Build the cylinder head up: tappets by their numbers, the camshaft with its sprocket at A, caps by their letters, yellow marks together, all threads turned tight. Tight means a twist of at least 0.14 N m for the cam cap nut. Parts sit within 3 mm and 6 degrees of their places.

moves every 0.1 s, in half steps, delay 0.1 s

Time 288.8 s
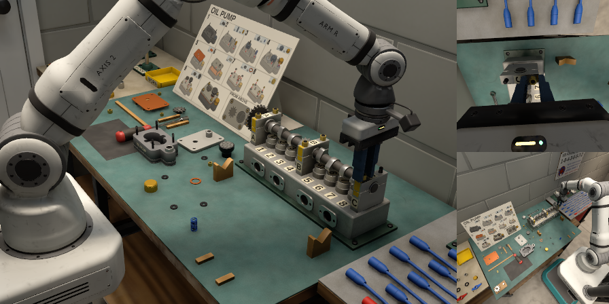C529 R566644485500600501427501432020e485542467

hold
hold
hold
hold
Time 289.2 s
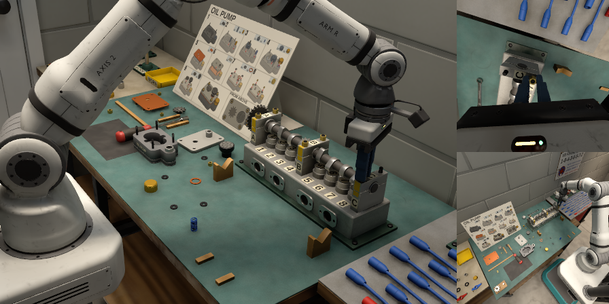C529 R566644485500600501444501417012e485542467

R500500500500526500500
R500500500500572500500
R500500500500608500500
R500500500500620500500
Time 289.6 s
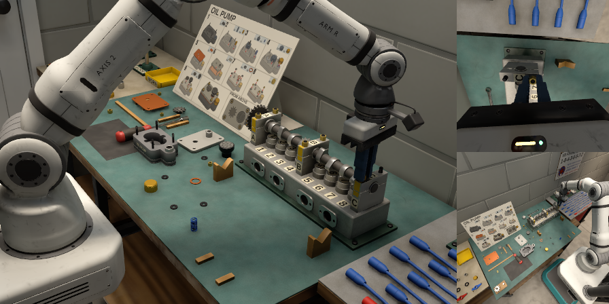C529 R566644485500600501420501440012e485542467

R500500500500622500500
R500500500499622502500
R500500500499622502500
R500500500500622500500
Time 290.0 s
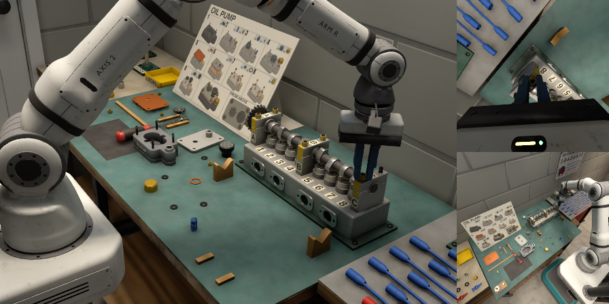C529 R566644485500600501401500512012e485542467

R500500500500622500500
R500500500499622502500
R500500500499622502500
R500500500500622500500
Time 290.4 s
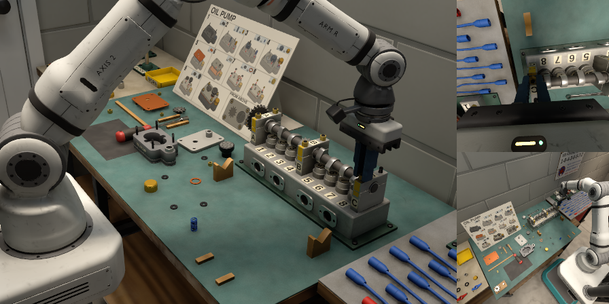C529 R566644485500600501454499589012e485542467

R500500500500622500500
R500500500500622500500
R500500500500622500500
R500500500500622500500
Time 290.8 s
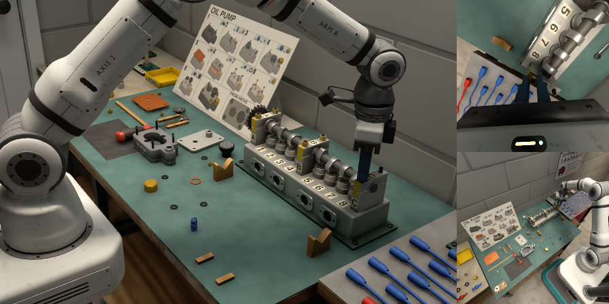C529 R566644485500600501539499592012e485542467

R500500500500622500500
R500500500500622500500
R500500500500622500500
R500500500500622500500
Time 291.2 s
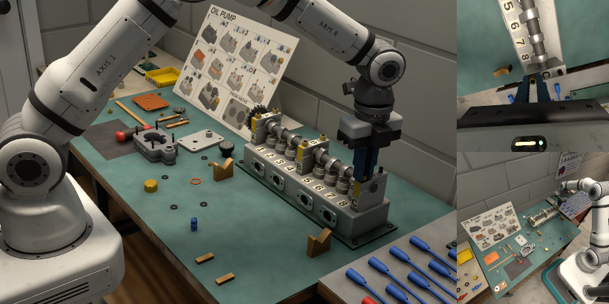C529 R566644485500600501595499530012e485542467

R500500500499622502500
R500500500499622502500
R500500500500624500500
R500500500500624500500
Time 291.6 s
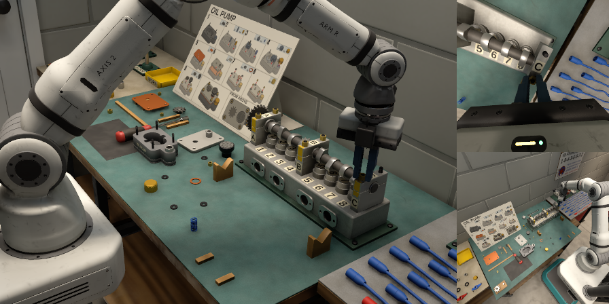C529 R566644485500600501584500446012e486542467

R500500500500596500500
R500500500500548500500
R500500500500514500500
hold
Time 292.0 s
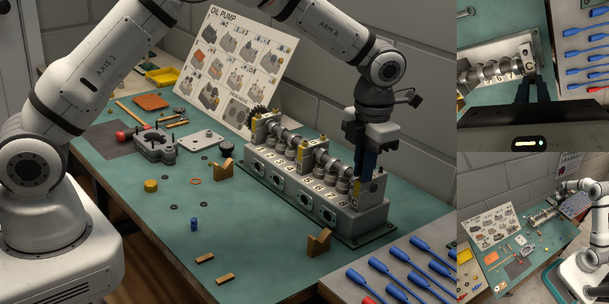C529 R566644485500600501544501410012e485542467

hold
R500500500500500500510
R500500500500500500508
hold
hold
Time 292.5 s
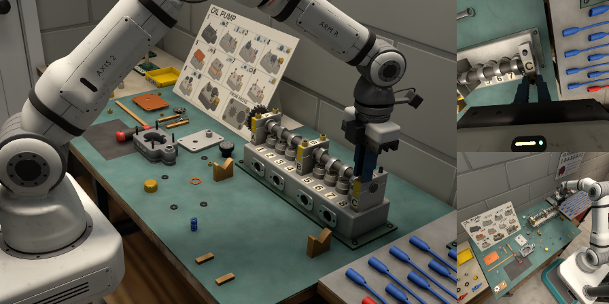C529 R566644485500600501543501410014e486542467

hold
hold
R500498500500474500500
R500498500500428500500
R500500500500392500500
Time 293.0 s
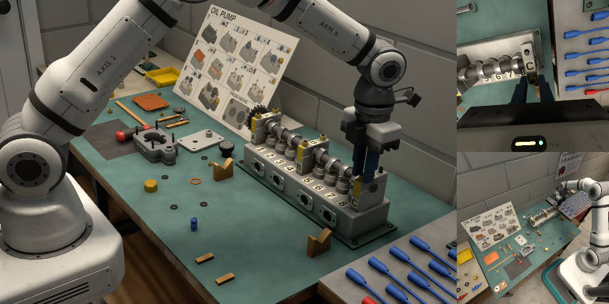C529 R566644485500600501554501416020e486542467

R500500500502380501500
R500500500502378501500
R500500500500378500500
R500500500500378500500
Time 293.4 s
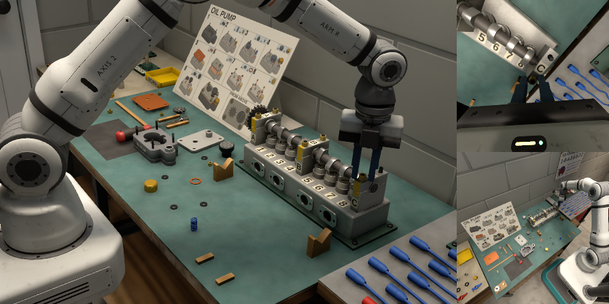C529 R566644485499600501599501486020e486542467

R500498500500378500500
R499498497500378500500
R498498499500378500500
R500500500499378502500
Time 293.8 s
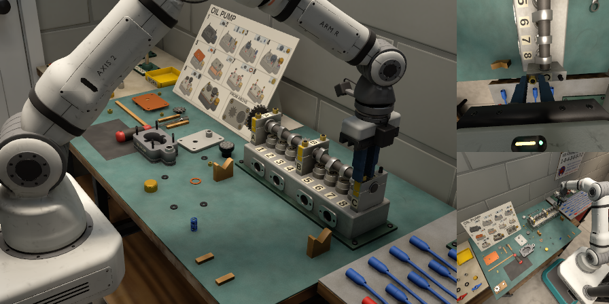C529 R566644485500600500581500558020e486542467

R500500500499378502500
R500500500500378500500
R500498500500378500500
R500500500500378500500
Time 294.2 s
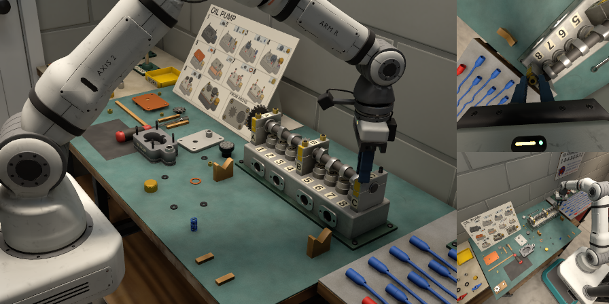C529 R566644485500600499497501600020e485542468

R500502500500378500500
R500500500502378501500
R500498500501378503500
R500500500500378500500
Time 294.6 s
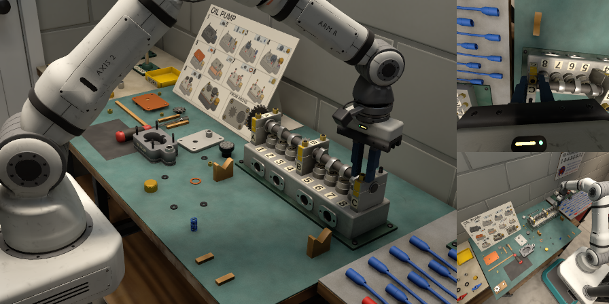C529 R566644485501600500422500562020e485542467

R500500500500376500500
R498498499500378500500
R500500500500378500500
R500500500502378501500
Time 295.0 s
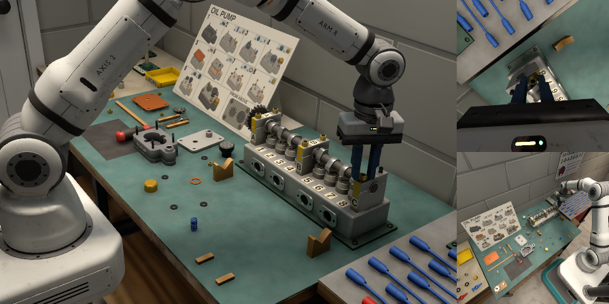C529 R566644485501600500402501480020e485542467

R500500500502378501500
R500500500500404500486
R500500500500450500500
hold
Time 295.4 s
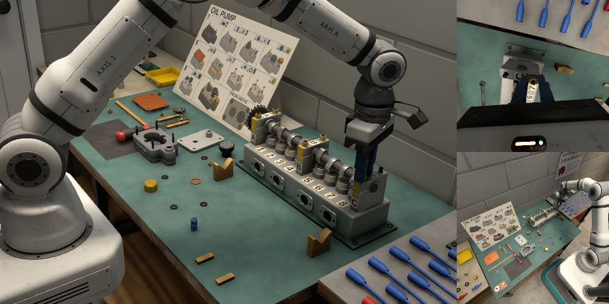C529 R566644485500600501442501418018e486542467

hold
hold
hold
R500498500500526500500
R500500500500572500500
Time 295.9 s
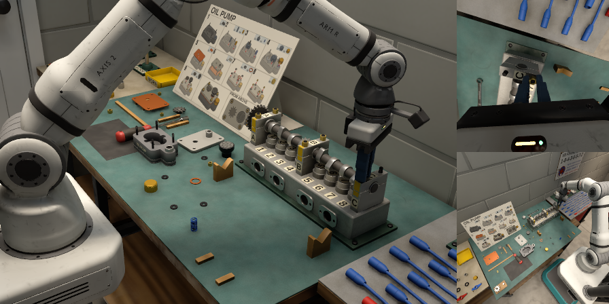C529 R566644485500600501444501417012e486542467

R500500500500608500500
R500500500500620500500
R500500500500622500500
R500500500499622502500
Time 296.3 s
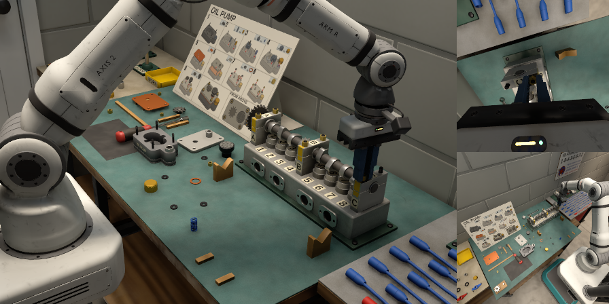C529 R566644485500600501405501469012e485542467

R500500500499622502500
R500500500499622502500
R500500500500622500500
R500500500500622500500
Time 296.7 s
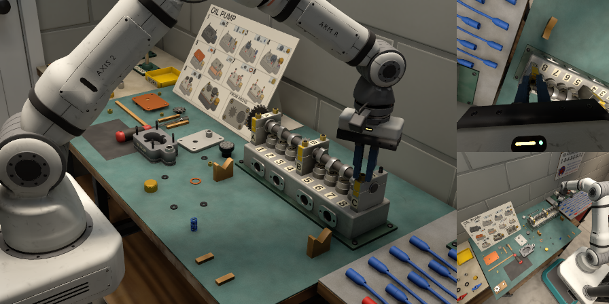C529 R566644485500600501415500553012e485542467

R500500500499622502500
R500500500499622502500
R500500500500622500500
R500500500500622500500
